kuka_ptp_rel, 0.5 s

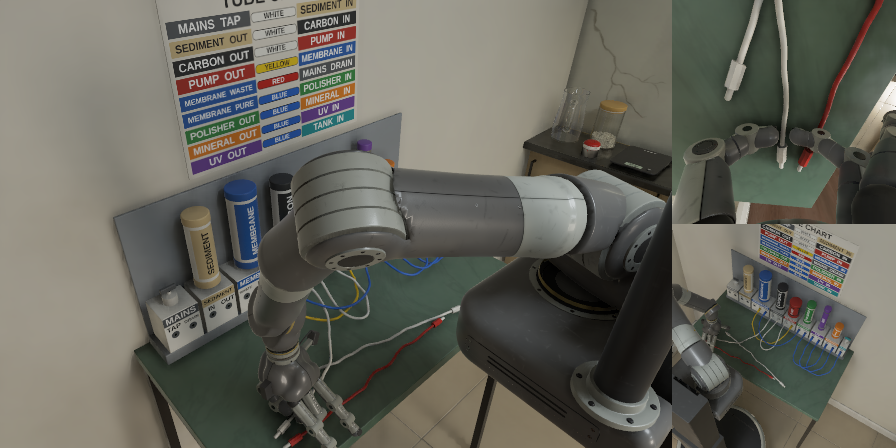R joints -76 70 -37 110 -90 -44 -22, 381 311 864, -7 -2 -100, -95 -29 8, 12, tips 0 -19 157, 30 124 157, 0 17 159, -30 125 157. Torso joints 970. Base. Camera -139 623 1715, 65 -53 -55, -63 -78 0

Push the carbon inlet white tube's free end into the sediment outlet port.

PTP_REL {A1 -0.40, A2 0.08, A3 0.02, A4 -0.62, A5 -0.55, A6 -0.16, A7 1.29}
GRIP(0.0)
SET_thumb({thumb_x 0.0, thumb_y 15.2, thumb_z -7.9})
SET_index({index_x 0.0, index_y -13.7, index_z 10.7})
SET_middle({middle_x 0.0, middle_y -23.4, middle_z -12.3})
SET_ring({ring_x 0.0, ring_y -12.9, ring_z 10.2})
